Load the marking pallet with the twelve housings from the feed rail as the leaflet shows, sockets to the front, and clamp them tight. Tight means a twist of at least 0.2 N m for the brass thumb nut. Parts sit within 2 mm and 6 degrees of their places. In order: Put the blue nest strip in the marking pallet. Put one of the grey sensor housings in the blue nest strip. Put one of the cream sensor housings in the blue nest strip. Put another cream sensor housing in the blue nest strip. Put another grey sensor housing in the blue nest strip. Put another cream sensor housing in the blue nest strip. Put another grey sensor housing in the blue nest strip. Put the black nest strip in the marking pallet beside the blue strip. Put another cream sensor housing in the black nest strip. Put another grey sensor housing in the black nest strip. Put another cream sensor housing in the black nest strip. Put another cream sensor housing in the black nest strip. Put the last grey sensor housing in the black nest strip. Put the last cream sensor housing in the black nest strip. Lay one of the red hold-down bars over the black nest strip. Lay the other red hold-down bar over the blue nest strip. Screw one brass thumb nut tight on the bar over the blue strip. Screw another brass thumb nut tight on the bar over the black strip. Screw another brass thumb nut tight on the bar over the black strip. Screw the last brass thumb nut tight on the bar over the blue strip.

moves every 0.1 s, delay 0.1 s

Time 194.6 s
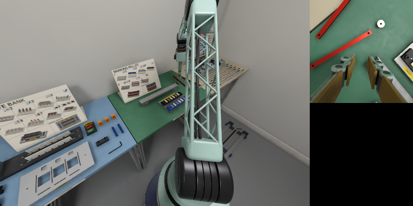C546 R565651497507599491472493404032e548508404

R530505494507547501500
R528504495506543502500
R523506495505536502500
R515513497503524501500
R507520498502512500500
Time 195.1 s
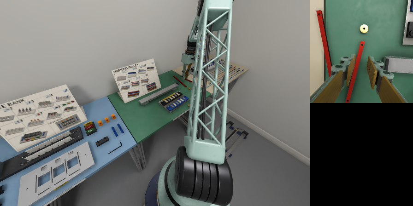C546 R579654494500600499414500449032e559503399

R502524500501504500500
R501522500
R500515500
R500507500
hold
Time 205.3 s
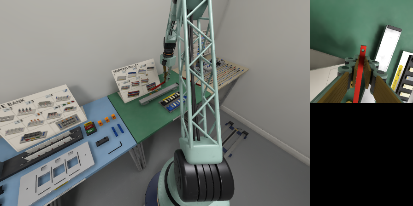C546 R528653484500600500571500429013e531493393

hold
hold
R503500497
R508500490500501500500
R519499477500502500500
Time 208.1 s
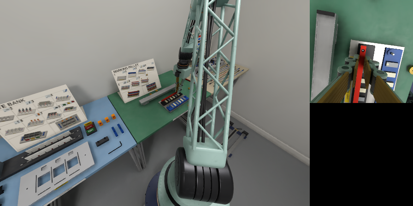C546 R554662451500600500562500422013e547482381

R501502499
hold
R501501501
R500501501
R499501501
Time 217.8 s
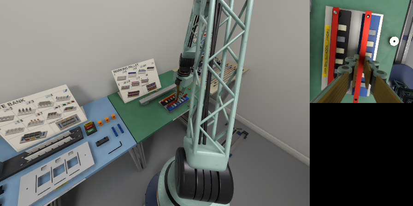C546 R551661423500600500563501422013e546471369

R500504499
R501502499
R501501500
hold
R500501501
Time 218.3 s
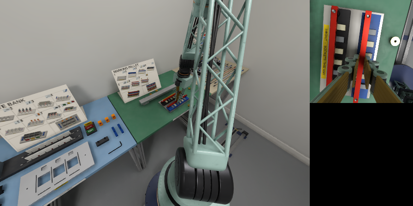C546 R551663423499600501563501422013e546473371

R499501501
hold
R499500499
R500501499
R500503500
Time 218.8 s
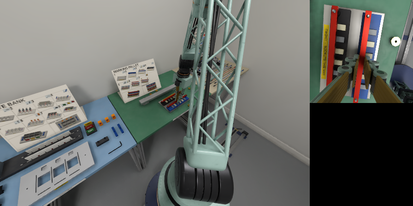C546 R551664423500600500563500422013e546473371

R501503500
hold
R500501500
hold
hold
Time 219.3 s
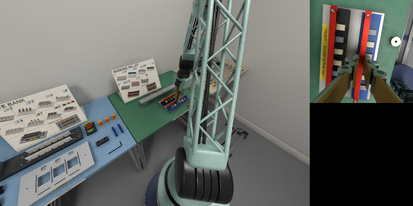C546 R551664423500600500563501422013e546473372

R500500500
hold
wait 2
R500500500500500500510
R500500500500500500509
hold
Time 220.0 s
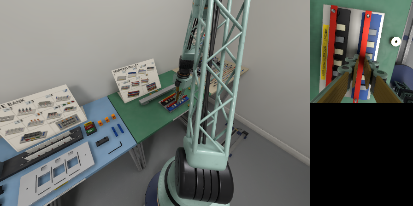C546 R551664423500600501563501422017e546473372

hold
R500499500
R500495500
R500488500
R501478500
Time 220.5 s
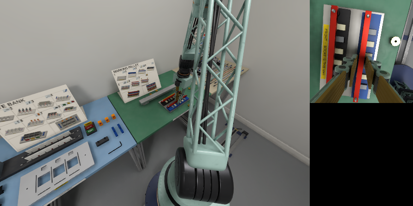C546 R551663423500600500563500422022e546473371

R505474499
R515479495499499500500
R530488491499498500520
R546496487500498500500
R552500485500498500500
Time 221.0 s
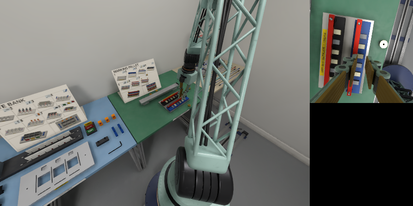C546 R559654420500600500564500423024e549467362

R546504487
R532510491499499499500
R516519495499499498500
R505524498
R500521500
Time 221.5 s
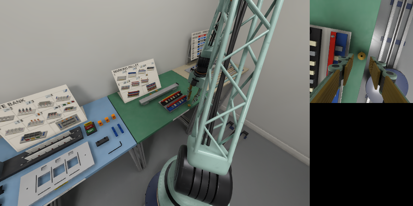C546 R577659415498600500566501425042e562468362

R499513500
hold
R500502500
hold
R500500500
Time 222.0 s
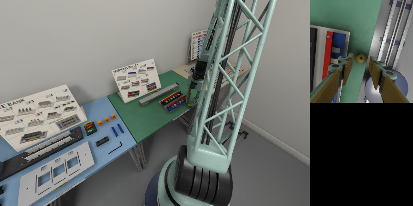C546 R577664415500600500566500425042e563472367

hold
hold
R500503500
R500508500
R500516500
R500521500
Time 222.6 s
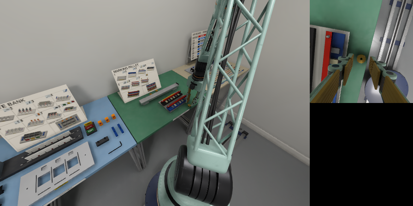C546 R576666415500600500566500425042e563473368

R500518500
R500511500
R500504500
hold
hold
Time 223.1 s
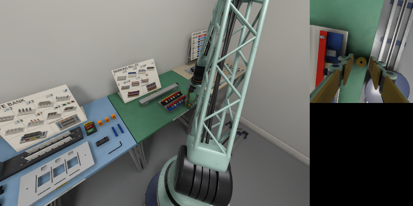C546 R576672415500600500566500425042e565478374

hold
R500500500500500500473
hold
hold
hold
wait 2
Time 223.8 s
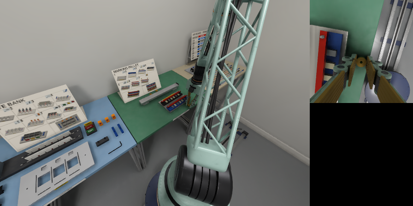C546 R576672415500600500566500425024e565478374

hold
hold
R500498500
R500495500
R500485501
R500473501
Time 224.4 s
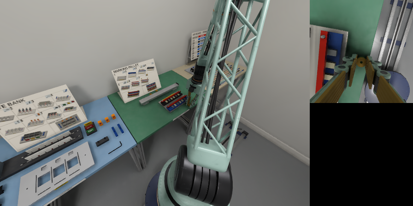C546 R576671415500600500566500425023e564477373

R498463507
R494462519
R490470534
R487482547
R487495547
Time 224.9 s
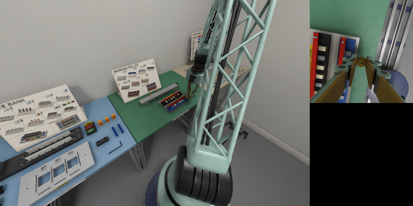C546 R574654425500600500566500425023e559469364

R490504536
R494509520
R497513508
R500513502
hold
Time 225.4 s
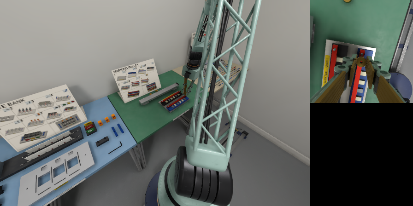C546 R570657438500600499566499425023e556475372

R500501500
hold
hold
hold
R501500500
R502501501
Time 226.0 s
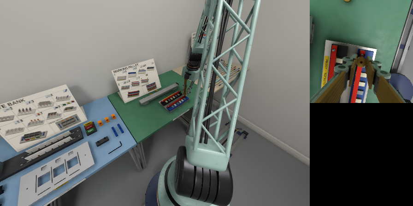C546 R570658438500600500566500425023e556476373

R504501503
R506501505
R505501504
R503502503
R501503502
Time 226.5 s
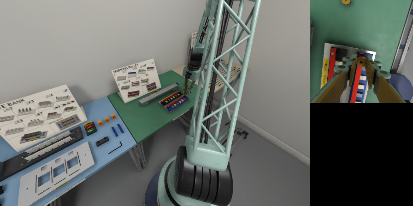C546 R572659439500600500566500425023e558477374

R501503501
R500504500
R500504500
R500503500
hold
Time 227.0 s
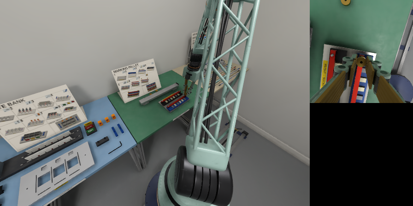C546 R572660440500600500566500425023e558478375

R500501500500504500500
R500501500500510500500
R500501500500523500500
R500501500500535500500
R500501500500541500500
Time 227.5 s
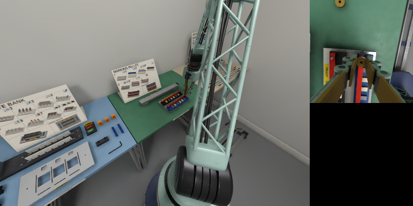C546 R572661440500600500553500415023e558478375

R500501500500542500500
R500501500500541500500
R500501500500542500500
R500501500500540500500
R500501500500530500500
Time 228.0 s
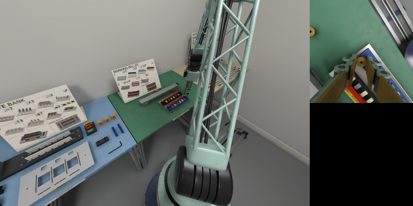C546 R572661440500600500481500402023e558478375

R500501500500518500500
R500501500500508500500
hold
hold
R500501500500500500510
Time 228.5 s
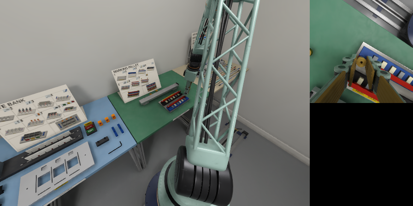C546 R572661440500600500452500412023e558478375

R500501500500500500506
hold
hold
R499500499
R498499497
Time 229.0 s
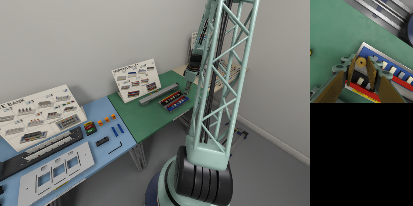C546 R572661440500600500452500412030e558478376

R501499494
R510499492
R515500492
R512500498
R503500506
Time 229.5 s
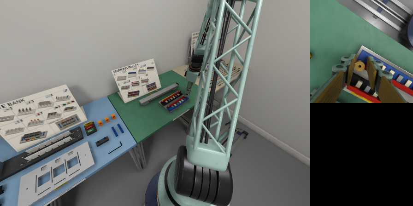C546 R575661438500600501452501412030e560477374

R492500511
R484500512
R481500513
R483500509
R488500501
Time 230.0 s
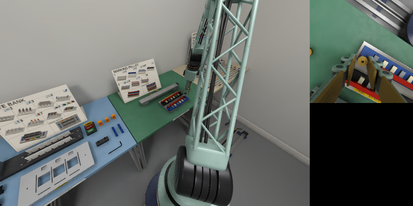C546 R571661441500600499452499412030e557479377

R497500493
R508500489
R516500488
R519500487
R517500491
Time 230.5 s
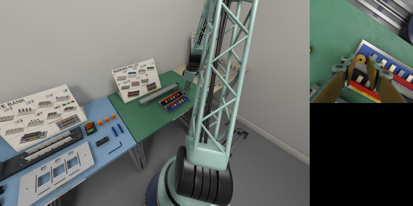C546 R571661439500600501452501412030e557477375

R512501498
R504501506
R493501511
R484500512
R480500513
